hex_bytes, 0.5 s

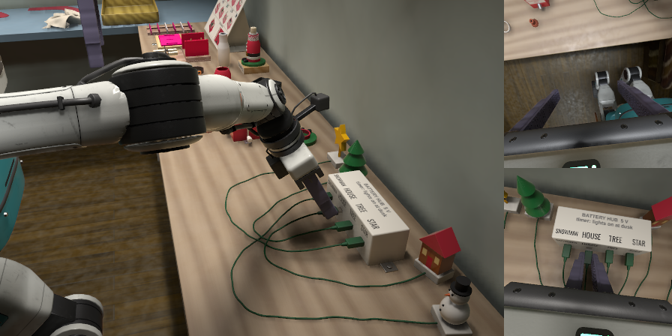R 138 521 725, 48 87 12, 24 0 -97, 15. L -294 269 885, 0 100 0, 26 0 -97, 128. Base. Camera 568, 0 51 86, 100 0 0

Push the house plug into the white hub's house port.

8AD80086280383C801FF1800800800800800800000800800800
